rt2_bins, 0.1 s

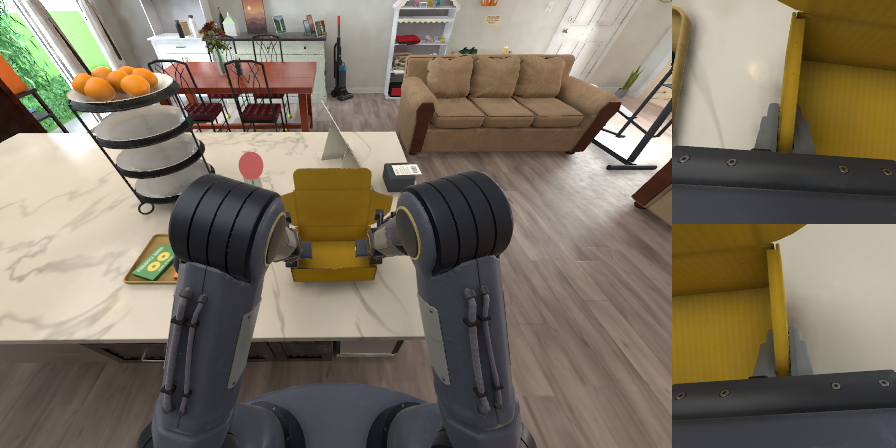R 540 -110 52, 52 1 -85, 2 -100 -1, 9. L 530 125 51, 52 2 -85, 5 -100 0, 10. Base. Head 0 46. Camera 55 -1 682, 70 0 -72, 0 -100 0

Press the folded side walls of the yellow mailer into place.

0 126 128 122 128 128 127 238 126 128 122 128 128 128 238 128 128 128 128 128
